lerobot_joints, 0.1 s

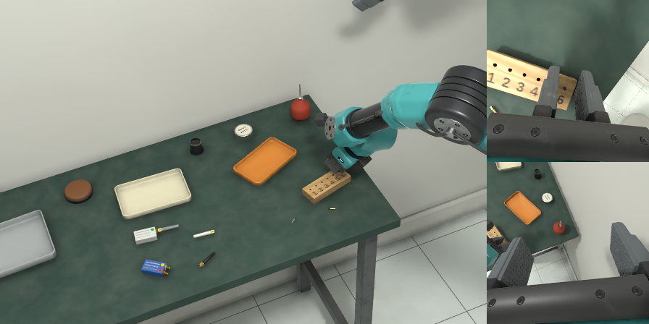R joints -10 18 107 -62 12 -156, 706 -219 400, 76 17 -62, 42 -87 27, 94. L joints -12 53 91 122 -13 39, 692 -3 50, 50 -21 -84, -38 -93 0, 22. Camera 346 1342 1426, 29 -65 -70, -94 -33 -7
{"right_j1.pos": -10.4, "right_j2.pos": 17.9, "right_j3.pos": 107.1, "right_j4.pos": -61.7, "right_j5.pos": 12.2, "right_j6.pos": -155.9, "right_grip.pos": 100, "left_j1.pos": -12.2, "left_j2.pos": 52.8, "left_j3.pos": 91.3, "left_j4.pos": 121.6, "left_j5.pos": -13.4, "left_j6.pos": 39.3, "left_grip.pos": 24}

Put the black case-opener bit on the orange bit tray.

{"right_j1.pos": -10.4, "right_j2.pos": 17.9, "right_j3.pos": 107.1, "right_j4.pos": -61.6, "right_j5.pos": 12.2, "right_j6.pos": -156.0, "right_grip.pos": 100, "left_j1.pos": -12.2, "left_j2.pos": 53.3, "left_j3.pos": 91.1, "left_j4.pos": 120.6, "left_j5.pos": -13.3, "left_j6.pos": 40.4, "left_grip.pos": 17}
